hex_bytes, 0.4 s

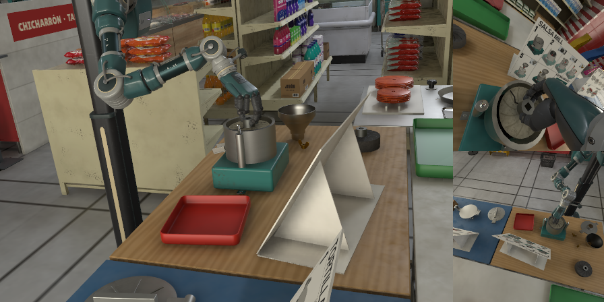R 26 407 1315, -1 100 1, 71 1 -70, 27, tips 16 26 124, 24 68 126, 4 68 126, -10 40 60, -21 40 55. Base. Camera 588, -3 36 93, 100 9 0

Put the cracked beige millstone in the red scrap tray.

7E07FB5287FD80C80CE1F8008008008008008008008008008018067EF7FC80E7E1800800800
